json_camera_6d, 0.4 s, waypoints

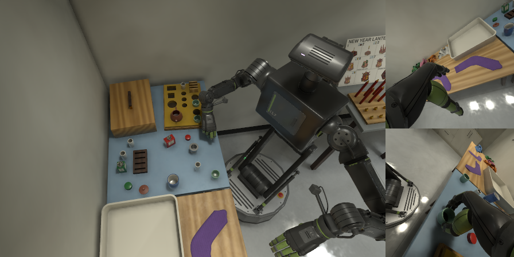R 103 26 1412, 0 54 84, 17 83 -54, 38, tips 15 19 124, 24 72 125, 6 72 125, -10 40 64, -21 39 58. L 319 368 825, 1 55 84, 94 -30 18, 96, tips 15 12 123, 21 -106 124, 4 -106 125, -13 -107 122, -28 -104 102. Base. Camera 1236, 0 -54 -84
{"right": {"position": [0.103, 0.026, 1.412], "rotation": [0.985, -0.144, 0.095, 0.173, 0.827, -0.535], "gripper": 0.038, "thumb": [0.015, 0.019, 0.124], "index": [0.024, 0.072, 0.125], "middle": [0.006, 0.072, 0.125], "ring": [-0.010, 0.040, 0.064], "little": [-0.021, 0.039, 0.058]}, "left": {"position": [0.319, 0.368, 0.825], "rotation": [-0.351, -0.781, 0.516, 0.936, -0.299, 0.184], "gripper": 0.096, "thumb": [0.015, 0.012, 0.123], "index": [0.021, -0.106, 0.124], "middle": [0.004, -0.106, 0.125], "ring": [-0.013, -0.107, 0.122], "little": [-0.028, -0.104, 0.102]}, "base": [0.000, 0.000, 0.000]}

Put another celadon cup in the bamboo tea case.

{"right": {"position": [0.103, 0.024, 1.409], "rotation": [0.985, -0.142, 0.099, 0.173, 0.827, -0.534], "gripper": 0.023, "thumb": [0.016, 0.031, 0.122], "index": [0.024, 0.065, 0.124], "middle": [0.006, 0.066, 0.123], "ring": [-0.010, 0.040, 0.059], "little": [-0.020, 0.039, 0.055]}, "left": {"position": [0.319, 0.368, 0.825], "rotation": [-0.351, -0.781, 0.516, 0.936, -0.299, 0.184], "gripper": 0.096, "thumb": [0.015, 0.012, 0.123], "index": [0.021, -0.106, 0.124], "middle": [0.004, -0.106, 0.125], "ring": [-0.013, -0.107, 0.122], "little": [-0.028, -0.104, 0.102]}, "base": [0.000, 0.000, 0.000]}
